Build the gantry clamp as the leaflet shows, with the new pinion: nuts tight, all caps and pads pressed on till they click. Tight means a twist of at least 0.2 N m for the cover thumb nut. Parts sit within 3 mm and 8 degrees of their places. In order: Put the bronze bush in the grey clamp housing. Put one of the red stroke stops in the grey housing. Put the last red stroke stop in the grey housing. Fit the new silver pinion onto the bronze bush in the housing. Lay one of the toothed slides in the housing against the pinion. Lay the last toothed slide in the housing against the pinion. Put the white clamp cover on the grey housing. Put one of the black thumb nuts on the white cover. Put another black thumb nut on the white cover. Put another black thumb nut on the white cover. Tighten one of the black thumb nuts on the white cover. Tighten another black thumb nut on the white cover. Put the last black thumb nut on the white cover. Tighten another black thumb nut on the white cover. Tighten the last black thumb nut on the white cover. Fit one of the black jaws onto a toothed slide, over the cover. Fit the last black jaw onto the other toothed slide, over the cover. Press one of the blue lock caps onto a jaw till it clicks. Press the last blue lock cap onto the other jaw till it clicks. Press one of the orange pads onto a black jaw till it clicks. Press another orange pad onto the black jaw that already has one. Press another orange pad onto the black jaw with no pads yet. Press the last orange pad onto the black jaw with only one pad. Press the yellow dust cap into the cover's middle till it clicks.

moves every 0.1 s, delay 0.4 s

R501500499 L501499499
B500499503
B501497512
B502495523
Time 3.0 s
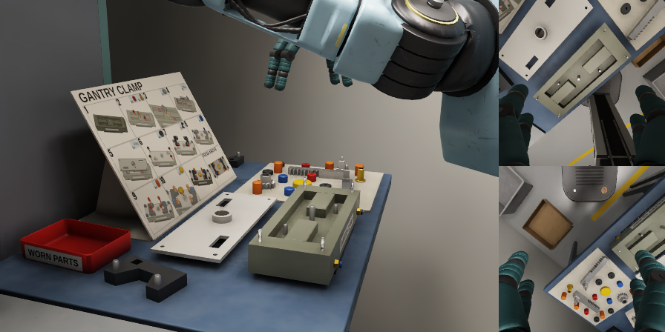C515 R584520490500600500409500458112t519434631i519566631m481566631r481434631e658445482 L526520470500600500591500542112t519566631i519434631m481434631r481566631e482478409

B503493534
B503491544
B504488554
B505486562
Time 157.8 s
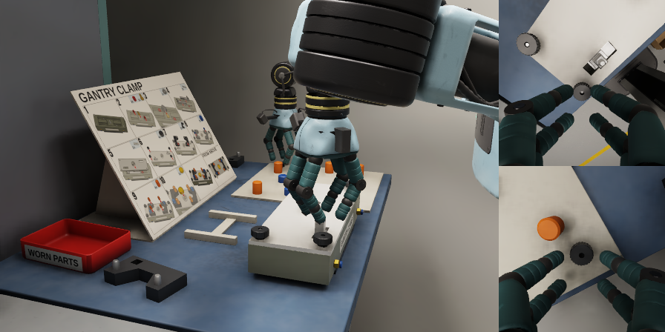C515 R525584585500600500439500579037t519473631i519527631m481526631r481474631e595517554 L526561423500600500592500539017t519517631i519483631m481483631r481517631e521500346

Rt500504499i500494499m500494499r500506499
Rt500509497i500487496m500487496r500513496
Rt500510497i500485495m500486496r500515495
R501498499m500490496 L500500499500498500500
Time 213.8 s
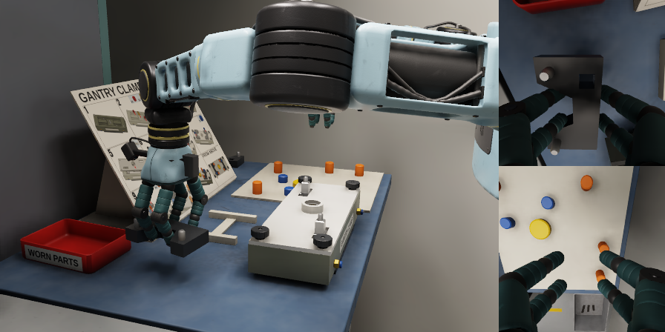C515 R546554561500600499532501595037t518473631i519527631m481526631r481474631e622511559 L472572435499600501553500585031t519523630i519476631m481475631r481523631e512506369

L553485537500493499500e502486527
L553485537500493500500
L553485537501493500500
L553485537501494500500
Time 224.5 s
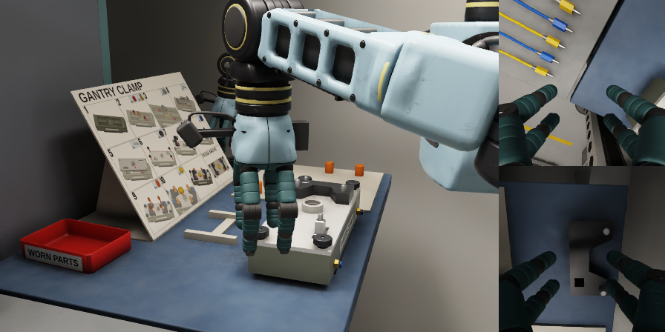C515 R482577596485599505530500595054t518465631i519535631m481535631r481465631e561518563 L503554385500600500489500599052t518534631i519466631m481466631r481534631e549513325

hold
R501499500
hold
hold
R501500500
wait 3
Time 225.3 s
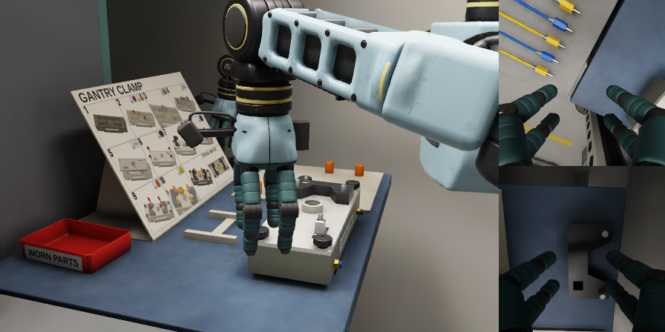C515 R482578597484599506531500595054t518465631i519535631m481535631r481465631e561518563 L503554385500600500489500599052t518534631i519466631m481466631r481534631e548513325

R502504499
R502509499499500501500
R502517499
R501521499
R501521499
R501517499
hold
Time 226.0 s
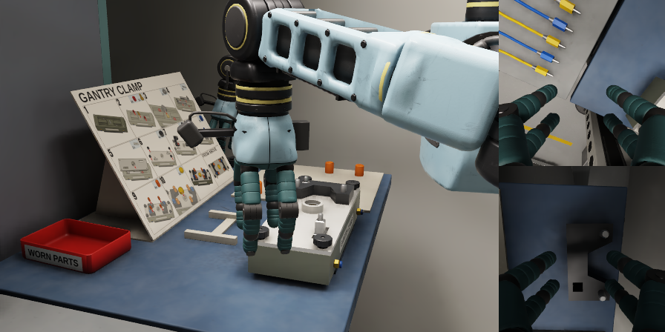C515 R482579597484598505530500595054t518465631i519535631m481535631r481465631e561518563 L503554385500600500489500599052t518534631i519466631m481466631r481534631e548513325

hold
hold
Rt500506500i500494500m500494500r500506500
R501500500t500512500i500488500m500488500r500512500
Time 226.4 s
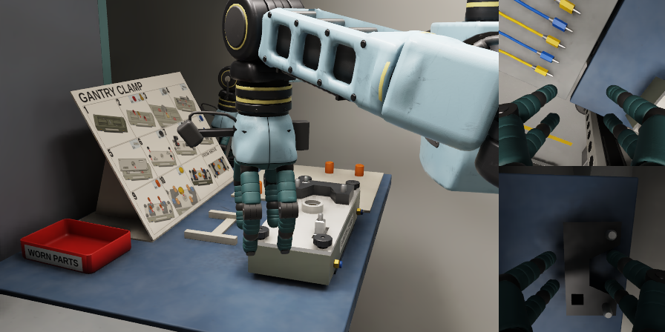C515 R482586597483598505531501595054t518465631i519535631m481535631r481465631e560521562 L503554385500600500489500599052t518534631i519466631m481466631r481534631e548513325

Rt500512500i500488500m500488500r500512500
Rt500511500i500489500m500488500r500511500
Rt500508497i500487496m500487497r500513496
R501500499t500520492i500468486m500469487r500531487
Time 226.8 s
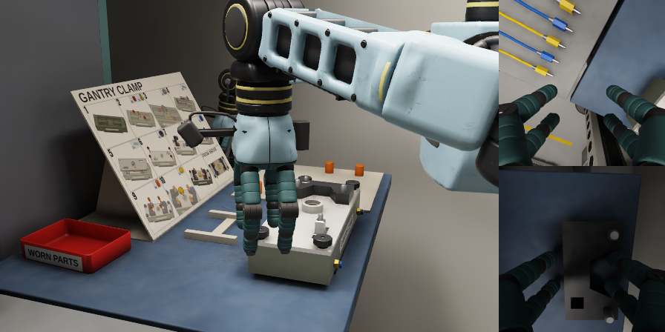C515 R482587597483598505531501595049t518467631i519532631m481533631r481468631e560522562 L503554385500600500489500599052t518534631i519466631m481466631r481534631e548513325

Rt500531484i500454472m500455473r500545473
Rt500531484i500455472m500455472r500544472
Rt500532484i500454471m500454471r500545471
Rm500454472r500545472
hold
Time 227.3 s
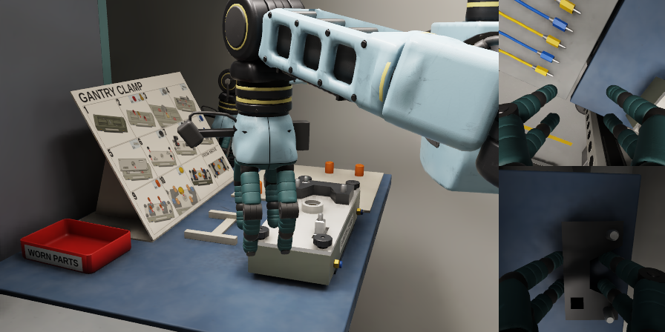C515 R482588597483598505531500595033t518475631i519525631m481526631r481475631e560522562 L503554385500600500489500599052t518534631i519466631m481466631r481534631e548513325

hold
R501491500500500500500
R503481499
R509467496500501500500
R517457491
R531457484500501500500
